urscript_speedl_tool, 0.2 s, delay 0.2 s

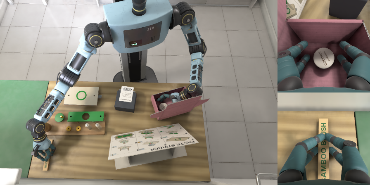R -516 1107 63, 0 79 -61, -100 0 0, 0, tips 19 -4 131, 19 9 131, -19 19 131, -19 -20 131. L 154 1098 359, -76 62 -22, -28 0 96, 69, tips 19 42 131, 19 -43 131, -19 -42 131, -19 42 131. Base. Camera 1136, 0 93 38, 100 0 0

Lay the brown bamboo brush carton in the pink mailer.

speedl(in_tool([0.039, -0.123, -0.100, 0.13, -0.04, -0.19]), a=5) # right
rq_move(255) # right
set_thumb([0.000, 0.000, 0.000]) # right
set_index([0.000, 0.006, -0.003]) # right
set_middle([0.000, 0.000, 0.000]) # right
set_ring([0.000, 0.000, 0.000]) # right
speedl(in_tool([0.131, 0.022, -0.145, 0.29, 0.21, -0.22]), a=5) # left
rq_move(178) # left
set_thumb([0.000, -0.036, 0.000]) # left
set_index([0.000, 0.031, 0.000]) # left
set_middle([0.000, 0.031, 0.001]) # left
set_ring([0.000, -0.033, 0.001]) # left
set_base([0.000, 0.000, 0.00])
